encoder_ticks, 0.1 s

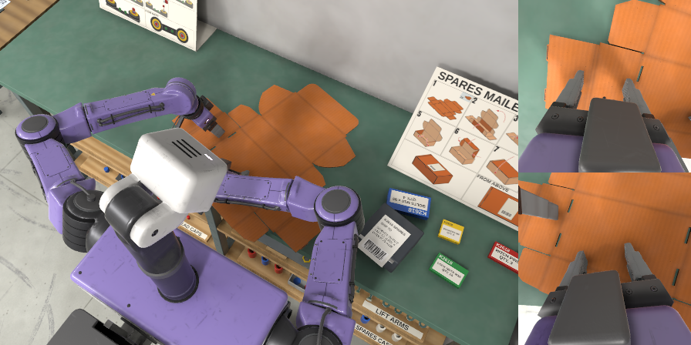R joints 85 -11 72 92 -107 -98 136, 430 176 21, 66 10 -75, 15 -99 0, 69. L joints 60 72 109 109 -89 -76 44, 531 318 19, 35 -10 -93, -27 -96 0, 72. Torso joints 672. Base. Camera -56 -247 1131, 41 28 -87, 52 -85 -3
3017,1917,2870,3091,827,931,3591,69,2727,2865,3288,3289,1038,1188,2553,72,672,0,0,2048

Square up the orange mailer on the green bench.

3014,1957,2864,3158,781,978,3538,69,2709,2941,3272,3380,1008,1197,2666,72,672,0,0,2048
